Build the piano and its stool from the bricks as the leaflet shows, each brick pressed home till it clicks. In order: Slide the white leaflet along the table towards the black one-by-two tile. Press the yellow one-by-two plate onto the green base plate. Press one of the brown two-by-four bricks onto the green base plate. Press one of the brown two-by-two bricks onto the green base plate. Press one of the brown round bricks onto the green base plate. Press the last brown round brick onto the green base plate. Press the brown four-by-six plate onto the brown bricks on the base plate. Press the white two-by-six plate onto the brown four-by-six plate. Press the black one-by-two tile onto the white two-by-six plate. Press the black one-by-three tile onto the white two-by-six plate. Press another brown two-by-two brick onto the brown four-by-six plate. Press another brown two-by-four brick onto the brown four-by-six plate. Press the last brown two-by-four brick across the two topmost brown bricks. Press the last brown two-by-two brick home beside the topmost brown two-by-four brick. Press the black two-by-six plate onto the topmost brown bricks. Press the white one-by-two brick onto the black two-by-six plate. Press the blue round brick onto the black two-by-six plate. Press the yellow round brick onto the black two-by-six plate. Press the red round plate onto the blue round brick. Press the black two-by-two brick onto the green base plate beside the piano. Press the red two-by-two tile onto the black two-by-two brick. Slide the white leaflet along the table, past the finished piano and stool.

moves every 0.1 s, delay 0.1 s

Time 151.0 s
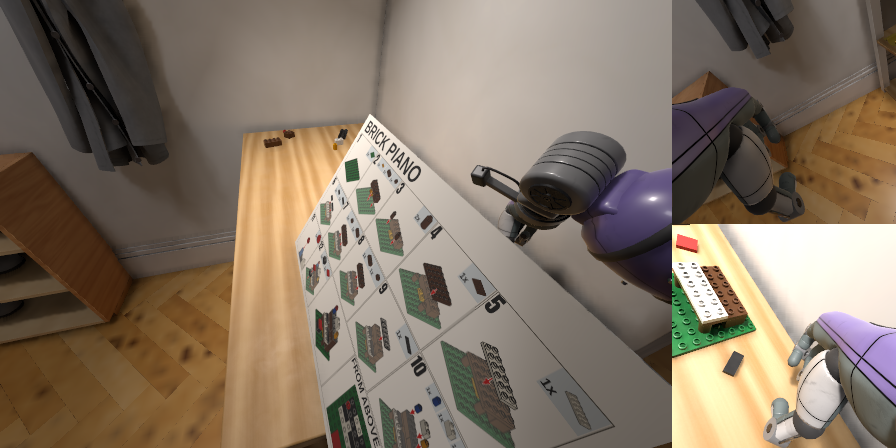C540 R573585337493600498566506575025t516519606i516575607m506543575r490541566e611553262 L349574326501600501536501407023t517480606i517426607m506457574r490460566e373530229 E500540

R492515522502496495500
R496516512501498497500
R500511505
R500505502
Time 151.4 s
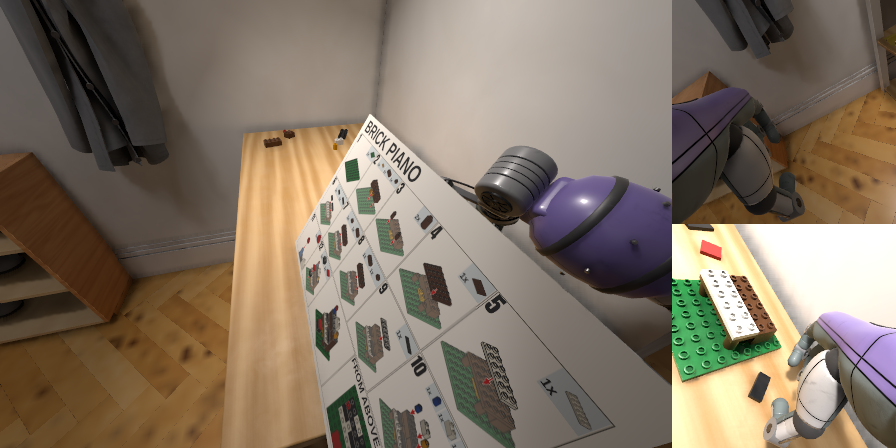C540 R570591345500600499562501579025t516519606i516575607m506543575r490541566e604556269 L349574326501600501536501407023t517480606i517426607m506457574r490460566e373530229 E500540

hold
hold
hold
R496506502501499500500
R492513504
